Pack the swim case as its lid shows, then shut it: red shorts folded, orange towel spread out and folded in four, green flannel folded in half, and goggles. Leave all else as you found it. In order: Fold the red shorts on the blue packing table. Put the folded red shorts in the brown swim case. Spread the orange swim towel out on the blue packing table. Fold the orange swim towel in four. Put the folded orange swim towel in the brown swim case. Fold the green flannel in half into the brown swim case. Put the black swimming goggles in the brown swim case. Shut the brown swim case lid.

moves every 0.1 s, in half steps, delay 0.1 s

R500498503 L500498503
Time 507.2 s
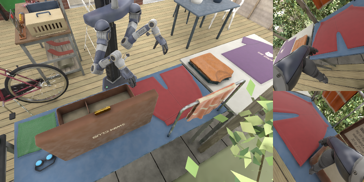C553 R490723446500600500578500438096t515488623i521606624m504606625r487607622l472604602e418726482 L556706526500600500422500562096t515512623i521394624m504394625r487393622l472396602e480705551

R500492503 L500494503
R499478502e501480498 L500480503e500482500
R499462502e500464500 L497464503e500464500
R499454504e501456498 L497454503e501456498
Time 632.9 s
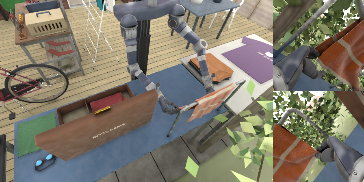C553 R572706371595507470470507405000t515542625i521552626m504550625r488547622l472549610e497719480 L635714393433499426426500567060t515491624i521416626m504416626r487416622l473413610e639686518

L502494491
L497496495
L494498498
L490498497
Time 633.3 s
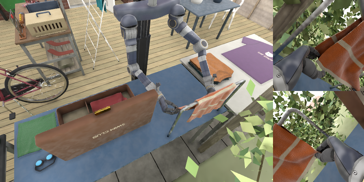C553 R572706371595507470470507405000t515542625i521552626m504550625r488547622l472549610e497719480 L635714391432500427427500568060t515491624i521416626m504416626r487416622l473413610e639684516

L487498497
L484498495
L479498494
L478498492
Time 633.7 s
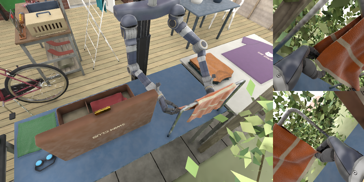C553 R572706371595507470470507405000t515542625i521552626m504550625r488547622l472549610e497719480 L632714389432500427427500568060t515491624i521416626m504416626r487416622l473413610e637685515

L478498492
L481498495
hold
hold
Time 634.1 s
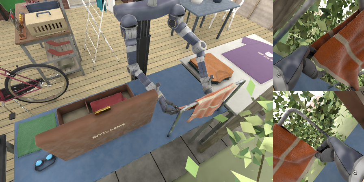C553 R572706371595507470470507405000t515542625i521552626m504550625r488547622l472549610e497719480 L628714388432500427427500568060t515491624i521416626m504416626r487416622l473413610e636686514

hold
L502500501t500495500i500503500m500504500r500504500l500503500
L503500500t500494500i500504500m500505500r500505500
L504500498i500504500m500505500r500505500l500503499
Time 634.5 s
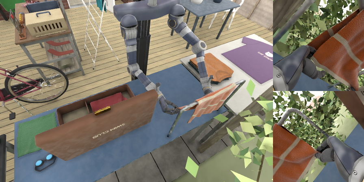C553 R572706371595507470470507405000t515542625i521552626m504550625r488547622l472549610e497719480 L629714387432500427427500568056t515488624i521417626m504418626r487417622l473415610e636686513

L504500498t500496500i500505500m500505500r500505500l500503499
L504500498t500496500i500505500m500506500r500505500l500503500
L503500500i500505500m500506500r500505500l499505500
L500500500t500496500i500506500m500506500r500505500l500505500
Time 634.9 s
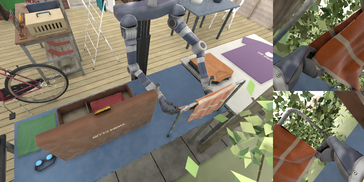C553 R572706371595507470470507405000t515542625i521552626m504550625r488547622l472549610e497719480 L630715386432500427427500568044t515483624i521423626m504425626r487424622l473419609e635686512

L502500501t500496500i500506500m500506500r500505500l500505500
L502498501t500496500i500506500m500506500r500505500l500505500
L502498501499498502500t500496500i500506500m500506500r500505500l500505500
L499498502t500496500i500506500m500506500r500505500l500505500
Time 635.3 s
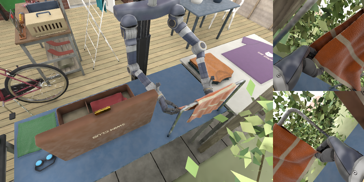C553 R572706371595507470470507405000t515542625i521552626m504550625r488547622l472549610e497719480 L631715386432500427427500568032t515479624i521430626m504432626r487430622l472426609e635686511

Lt500496500i500506500m500506500r500506500l500505500
Lt500496500i500506500m500506500r500505500l500505500
Lt500495500i500506500m500506500r500506500l500505500
Lt500495500i501506500m500506500r500506500l500505500
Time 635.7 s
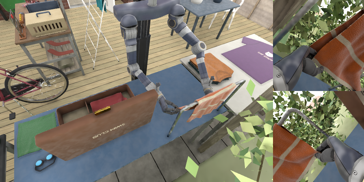C553 R572706371595507470470507405000t515542625i521552626m504550625r488547622l472549610e497719480 L631715386433499426426500567020t515474624i521438626m504440626r487437622l472432609e635686511

Lt500495500i501506500m500506500r500506500l500505500
Lt500495500i500507500m500506500r500506500l500505500
Lt500495500i500507500m500506500r500506500l500505500
Lt500495500i500507499m500506499r500506500l500505500
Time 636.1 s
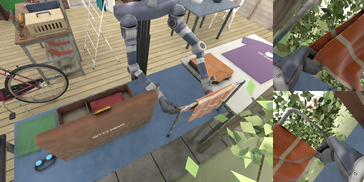C553 R572706371595507470470507405000t515542625i521552626m504550625r488547622l472549610e497719480 L631715386433499426426500567007t515468624i521445626m504447626r487444622l472438609e635686511

Lt500495500i500507498m500506499r500506500l500505500
Lt500494500r500506500l500505500
Lt500493500l500505500
Lt500496499i499501500l500507500
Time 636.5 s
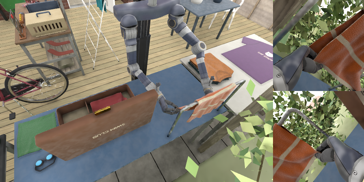C553 R572706371595507470470507405000t515542625i521552626m504550625r488547622l472549610e497719480 L631715386433499426426500567000t515465625i522450626m504452626r487452622l472445609e635686511

Lt502480493i498511496m501506497
Lt504465483i497520491m502510494
Lt507455474i497525487m502513492
hold
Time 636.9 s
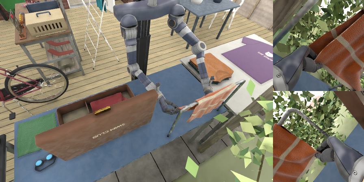C553 R572706371595507470470507405000t515542625i521552626m504550625r488547622l472549610e497719480 L631715386433499426426500567000t515464625i521451625m507452626r487453622l472451609e635686511

hold
hold
hold
Lt506456474i496525486
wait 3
